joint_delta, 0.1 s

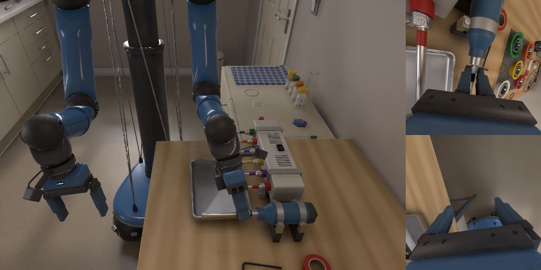R joints 3 34 87 9 -108 -166, 652 -212 956, 22 13 -97, -21 -96 -18, 94. L joints -8 32 80 -14 -80 -90, 728 177 936, 54 16 -82, 84 -16 52, 17. Torso joints 660. Camera 1108 -27 1520, -76 19 -62, 23 97 1

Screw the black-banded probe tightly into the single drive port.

R500501497500501500500 L498589377495407476483
